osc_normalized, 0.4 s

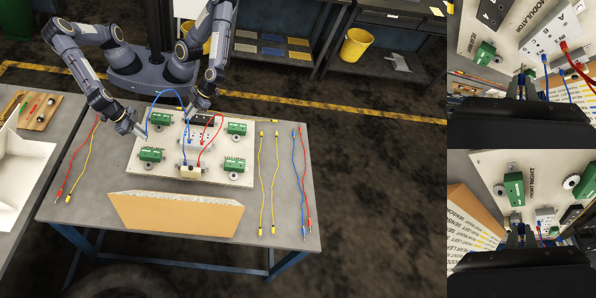R 548 104 159, -1 62 -78, -100 -1 1, 14. L 402 261 155, 36 -45 -82, 78 63 -1, 14. Base. Camera 1223 425 1108, -57 2 -82, -12 99 10

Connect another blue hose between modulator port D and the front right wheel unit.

[0.085, 0.153, -0.221, 0.162, -0.019, -0.264, 0.99, 0.108, 0.035, -0.211, -0.192, -0.146, -0.026, 1.00, 0.000, 0.000, 0.000]
